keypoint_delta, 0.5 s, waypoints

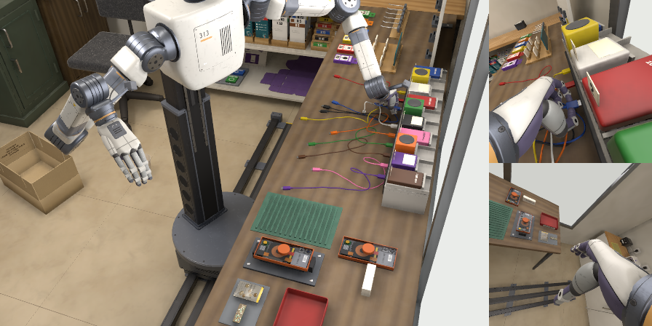R -343 865 984, 0 100 0, 67 0 -74, 96, tips 15 -12 123, 21 106 124, 4 106 125, -13 107 122, -28 104 102. L 520 1212 1638, 36 93 -5, -27 5 -96, 4, tips 17 -33 106, 21 -59 109, 7 -45 63, -10 -43 56, -22 -42 51. Base. Camera 1237, -4 66 75, 100 6 0

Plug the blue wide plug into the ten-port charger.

R500499499 L506499502493501498491503489t503479488i502521486m500500500r500500500l501500501 B500500500
